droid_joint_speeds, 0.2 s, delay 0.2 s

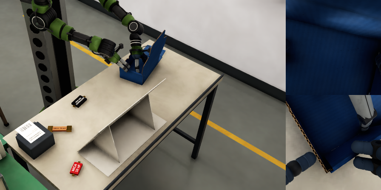R joints -3 -13 94 39 -91 16, 407 -88 865, 46 37 -81, 82 -51 23, 46, tips 0 -31 129, 12 31 131, -12 33 129. L joints -25 0 75 45 -44 85, 492 -14 827, 37 -6 -93, 5 -100 8, 126, tips 0 72 145, 12 -69 146, -12 -74 145. Torso joints 785. Base. Camera 942 -1391 2012, -22 69 -69, 93 35 5

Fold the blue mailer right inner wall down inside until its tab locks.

[-0.12, 0.05, -0.06, -0.35, 0.00, -0.21, 0.65, 0.000, 0.000, 0.000, 0.000, 0.000, 0.000, 0.000, -0.007, 0.003, 0.00, 0.00, 0.00, 0.00, 0.00, 0.00, 0.14, 0.000, -0.005, -0.003, 0.000, 0.000, 0.000, 0.000, 0.013, -0.003, -0.001, 0.000, 0.000, 0.00]
